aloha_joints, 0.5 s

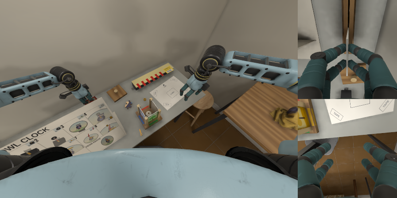R joints 97 61 -104 120 -91 81 -61, 412 -219 225, 0 0 -100, 49 -87 0, 60, tips 19 -38 131, 19 38 131, -19 38 131, -19 -38 131. L joints 88 74 -112 101 -95 66 63, 432 383 121, 0 0 -100, 82 57 0, 0, tips 19 6 131, 19 -7 131, -19 -7 131, -19 7 130. Torso joints 791. Base. Head 0 60. Camera 120 1 674, 50 0 -87, 0 -100 0
[1.537, 1.289, -1.957, 1.766, -1.666, 1.156, 1.103, 0.00, 0.019, 0.006, 0.131, 0.019, -0.007, 0.131, -0.019, -0.007, 0.131, -0.019, 0.007, 0.130, 1.686, 1.061, -1.808, 2.088, -1.590, 1.421, -1.062, 0.54, 0.019, -0.038, 0.131, 0.019, 0.038, 0.131, -0.019, 0.038, 0.131, -0.019, -0.038, 0.131, 0.791, 0.000, 0.000, 0.000, -0.001, 1.049]

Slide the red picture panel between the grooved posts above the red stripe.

[1.631, 1.311, -1.875, 1.851, -1.625, 1.327, 0.996, 0.00, 0.019, -0.009, 0.123, 0.019, 0.016, 0.118, -0.019, 0.017, 0.118, -0.019, -0.013, 0.119, 1.686, 1.061, -1.808, 2.087, -1.590, 1.420, -1.063, 0.54, 0.019, -0.039, 0.131, 0.019, 0.038, 0.131, -0.019, 0.038, 0.131, -0.019, -0.038, 0.131, 0.791, 0.000, 0.000, 0.000, -0.001, 1.049]
